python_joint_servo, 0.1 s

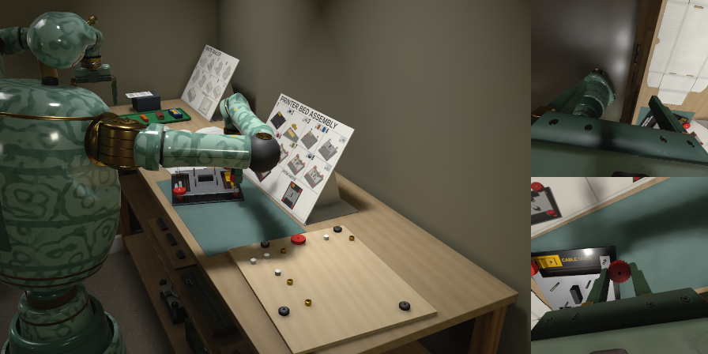R joints 88 52 -76 106 -136 117 -127, 494 -258 88, -1 0 -100, -63 -78 1, 36. L joints 142 54 -118 108 148 -109 135, 463 286 239, 0 0 -100, 78 -62 0, 110. Torso joints 259. Base. Camera -659 -1074 720, 78 48 -41, 53 -85 1
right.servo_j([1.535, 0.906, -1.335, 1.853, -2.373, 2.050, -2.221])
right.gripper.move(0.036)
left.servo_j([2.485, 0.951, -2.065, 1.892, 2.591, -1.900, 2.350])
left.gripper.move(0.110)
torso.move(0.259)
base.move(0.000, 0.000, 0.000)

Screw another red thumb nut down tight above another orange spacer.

right.servo_j([1.542, 0.828, -1.359, 1.771, -2.376, 2.014, -2.290])
right.gripper.move(0.000)
left.servo_j([2.485, 0.951, -2.065, 1.893, 2.592, -1.900, 2.350])
